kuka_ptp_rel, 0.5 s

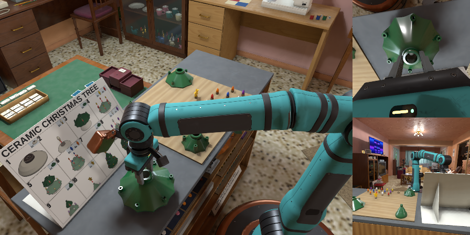R joints -20 -10 109 0 80 24, 527 169 111, 0 0 -100, 6 100 0, 42. Camera 227 590 812, 31 -67 -67, -91 -41 -1

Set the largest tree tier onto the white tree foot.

PTP_REL {A1 0.00, A2 0.10, A3 0.74, A4 0.00, A5 -0.84, A6 0.00}
GRIP(32.5)
